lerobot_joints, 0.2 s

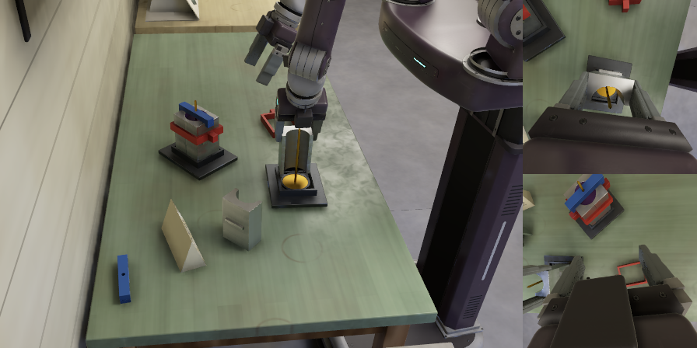R joints -8 -18 84 87 -107 2 113, 427 -149 198, 47 2 -88, 3 -100 -1, 94. L joints -13 44 16 110 69 23 27, 384 31 130, -6 -36 -93, -99 15 1, 66. Torso joints 833. Base. Camera 717 987 767, -21 -78 -60, -97 24 3
{"right_j1.pos": -7.6, "right_j2.pos": -18.1, "right_j3.pos": 84.0, "right_j4.pos": 86.9, "right_j5.pos": -107.3, "right_j6.pos": 2.3, "right_j7.pos": 112.6, "right_grip.pos": 100, "left_j1.pos": -12.9, "left_j2.pos": 44.3, "left_j3.pos": 15.8, "left_j4.pos": 110.1, "left_j5.pos": 69.3, "left_j6.pos": 23.2, "left_j7.pos": 26.7, "left_grip.pos": 70, "t1.pos": 832.9, "forward.pos": 0.0, "left.pos": 0.0, "turn_left.pos": 0.0}

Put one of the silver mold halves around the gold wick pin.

{"right_j1.pos": -7.6, "right_j2.pos": -18.1, "right_j3.pos": 84.1, "right_j4.pos": 86.9, "right_j5.pos": -107.3, "right_j6.pos": 2.3, "right_j7.pos": 112.6, "right_grip.pos": 100, "left_j1.pos": -13.0, "left_j2.pos": 44.6, "left_j3.pos": 16.5, "left_j4.pos": 109.6, "left_j5.pos": 70.5, "left_j6.pos": 23.1, "left_j7.pos": 25.6, "left_grip.pos": 59, "t1.pos": 833.1, "forward.pos": 0.0, "left.pos": 0.0, "turn_left.pos": 0.0}
